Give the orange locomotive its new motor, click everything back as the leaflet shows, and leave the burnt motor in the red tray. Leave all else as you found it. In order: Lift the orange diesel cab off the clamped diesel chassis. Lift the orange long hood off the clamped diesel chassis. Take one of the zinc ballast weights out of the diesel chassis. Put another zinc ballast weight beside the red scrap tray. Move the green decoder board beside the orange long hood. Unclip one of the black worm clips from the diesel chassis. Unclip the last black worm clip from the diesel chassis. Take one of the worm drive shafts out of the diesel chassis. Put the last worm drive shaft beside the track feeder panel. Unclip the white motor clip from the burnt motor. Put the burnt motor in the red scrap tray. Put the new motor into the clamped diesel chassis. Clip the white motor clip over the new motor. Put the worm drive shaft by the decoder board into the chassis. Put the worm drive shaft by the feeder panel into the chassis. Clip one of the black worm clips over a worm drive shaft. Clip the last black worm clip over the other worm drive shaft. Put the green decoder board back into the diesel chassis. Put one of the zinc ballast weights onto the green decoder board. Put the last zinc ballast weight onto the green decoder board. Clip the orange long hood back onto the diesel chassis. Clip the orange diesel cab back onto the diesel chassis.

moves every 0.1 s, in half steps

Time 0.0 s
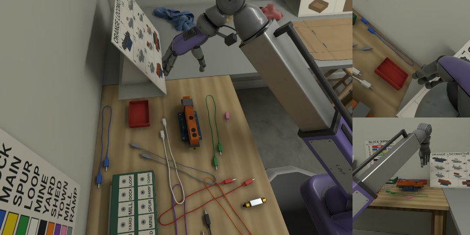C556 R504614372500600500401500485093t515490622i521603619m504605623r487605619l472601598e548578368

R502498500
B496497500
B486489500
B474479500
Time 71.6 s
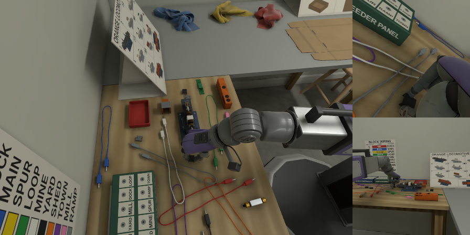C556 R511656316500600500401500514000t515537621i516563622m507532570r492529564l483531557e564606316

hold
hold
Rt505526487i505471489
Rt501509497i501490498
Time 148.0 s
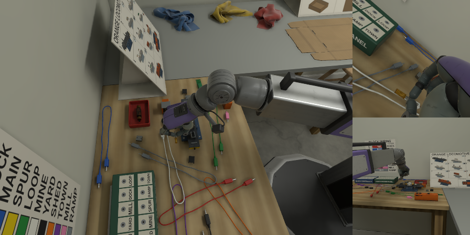C556 R500643332499600500400499491000t518539603i520554602m507532573r492529566l483531558e552596334

R580492548500498498500
R557512535
R528528518
R506528505
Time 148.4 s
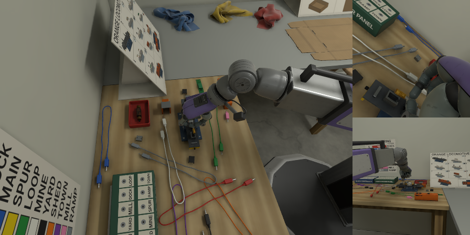C556 R512645339499600500400499491000t518539603i520554602m507532573r492529566l483531558e564598340

R500514500
hold
hold
R502498500
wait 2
R502500498
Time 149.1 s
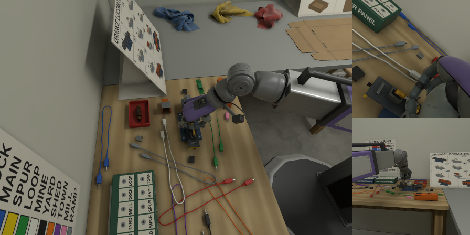C556 R512647339500600500400500491000t518539603i520554602m507532573r492529566l483531558e563599340

hold
hold
hold
R498498502500494500500
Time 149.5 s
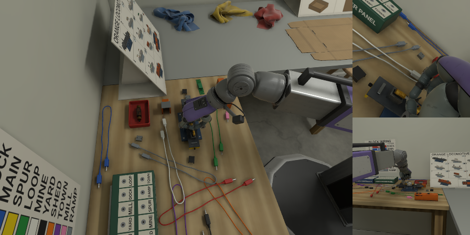C556 R512647339500600500400500491000t518539603i520554602m507532573r492529566l483531558e563600340

R496500502500488500500
R496502502
R500504500
R502506500
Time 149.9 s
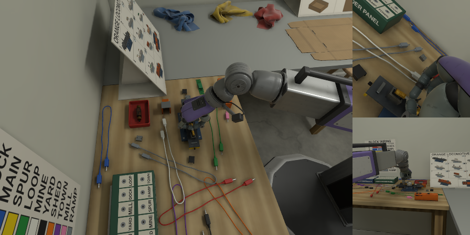C556 R511648339500600500401500485000t518539603i520554602m507532573r492529566l483531558e562600341

R502510500
R500512500
R500510500
hold
